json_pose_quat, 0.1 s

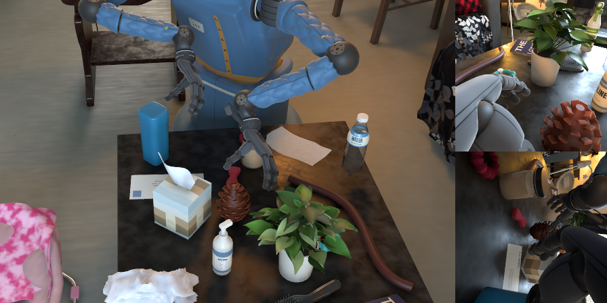R 508 125 600, 68 -4 -73, 6 100 0, 96, tips 17 -13 121, 29 101 125, 6 107 125, -18 107 121. L 619 456 562, 65 2 -76, 4 -100 0, 96, tips 17 22 117, 30 -115 118, 6 -116 120, -19 -116 116. Camera 1670 1132 1692, -63 -44 -64, -60 80 3
{"right": {"position": [0.508, 0.125, 0.600], "rotation": [0.369, 0.027, 0.929, -0.011], "gripper": 0.096, "thumb": [0.017, -0.013, 0.121], "index": [0.029, 0.101, 0.125], "middle": [0.006, 0.107, 0.125], "ring": [-0.018, 0.107, 0.121]}, "left": {"position": [0.619, 0.456, 0.562], "rotation": [0.006, -0.937, -0.017, -0.349], "gripper": 0.096, "thumb": [0.017, 0.022, 0.117], "index": [0.030, -0.115, 0.118], "middle": [0.006, -0.116, 0.120], "ring": [-0.019, -0.116, 0.116]}}

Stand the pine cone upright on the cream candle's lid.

{"right": {"thumb": [0.017, -0.013, 0.122], "index": [0.029, 0.105, 0.123], "middle": [0.006, 0.107, 0.124], "ring": [-0.018, 0.106, 0.121]}, "left": {"position": [0.636, 0.457, 0.548], "thumb": [0.017, 0.017, 0.120], "index": [0.030, -0.113, 0.120], "middle": [0.006, -0.110, 0.123], "ring": [-0.018, -0.111, 0.119]}}
